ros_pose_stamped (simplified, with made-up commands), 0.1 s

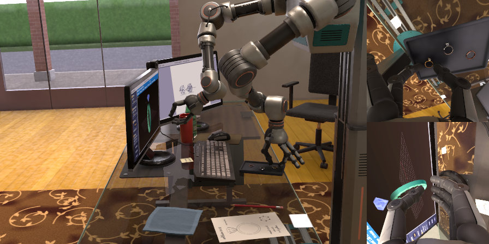R 624 -204 168, 83 -14 -55, -54 9 -84, 13, tips 0 -17 145, 23 14 147, 0 14 147, -23 14 147. L 210 50 32, 0 0 -100, 82 -58 0, 23, tips 0 21 145, 23 -103 129, 0 -19 146, -23 -102 129. Base. Camera 510 1698 666, 4 -96 -26, -100 -3 -4
right_pose: {position: {x: 0.6239, y: -0.2041, z: 0.1681}, orientation: {x: -0.567, y: 0.672, z: -0.364, w: 0.308}}
right_gripper: {position: 0.0133}
right_thumb: {thumb_x: 0.0000, thumb_y: -0.0166, thumb_z: 0.1453}
right_index: {index_x: 0.0230, index_y: 0.0144, index_z: 0.1467}
right_middle: {middle_x: 0.0000, middle_y: 0.0144, middle_z: 0.1467}
right_ring: {ring_x: -0.0230, ring_y: 0.0144, ring_z: 0.1467}
left_pose: {position: {x: 0.2104, y: 0.0501, z: 0.0323}, orientation: {x: 0.888, y: 0.460, z: 0.001, w: 0.000}}
left_gripper: {position: 0.0226}
left_thumb: {thumb_x: 0.0000, thumb_y: 0.0211, thumb_z: 0.1449}
left_index: {index_x: 0.0230, index_y: -0.1025, index_z: 0.1292}
left_middle: {middle_x: 0.0000, middle_y: -0.0192, middle_z: 0.1463}
left_ring: {ring_x: -0.0230, ring_y: -0.1024, ring_z: 0.1292}
base: {forward: 0.0000, left: 0.0000, turn_left: 0.000}

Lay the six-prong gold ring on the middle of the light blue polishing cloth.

right_pose: {position: {x: 0.6240, y: -0.2041, z: 0.1681}, orientation: {x: -0.567, y: 0.672, z: -0.364, w: 0.308}}
right_gripper: {position: 0.0130}
right_thumb: {thumb_x: 0.0000, thumb_y: -0.0162, thumb_z: 0.1451}
right_index: {index_x: 0.0230, index_y: 0.0147, index_z: 0.1462}
right_middle: {middle_x: 0.0000, middle_y: 0.0147, middle_z: 0.1462}
right_ring: {ring_x: -0.0230, ring_y: 0.0147, ring_z: 0.1462}
left_pose: {position: {x: 0.2104, y: 0.0501, z: 0.0263}, orientation: {x: 0.888, y: 0.460, z: 0.001, w: 0.000}}
left_gripper: {position: 0.0230}
left_thumb: {thumb_x: 0.0000, thumb_y: 0.0212, thumb_z: 0.1450}
left_index: {index_x: 0.0230, index_y: -0.1026, index_z: 0.1291}
left_middle: {middle_x: 0.0000, middle_y: -0.0195, middle_z: 0.1464}
left_ring: {ring_x: -0.0230, ring_y: -0.1030, ring_z: 0.1295}
